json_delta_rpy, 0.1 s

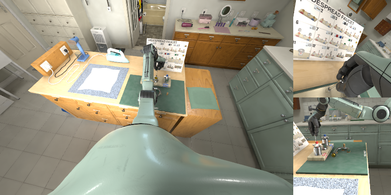R 799 -243 157, 0 0 -100, 48 -88 0, 6, tips 20 45 148, 31 70 149, 8 70 149, -13 52 68. Camera 100 -13 762, 55 -10 -83, -18 -98 0

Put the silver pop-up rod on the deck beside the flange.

{"arm": {"position": {"x": 0.1, "y": -0.1, "z": -2.4}, "grip": 0.00}}
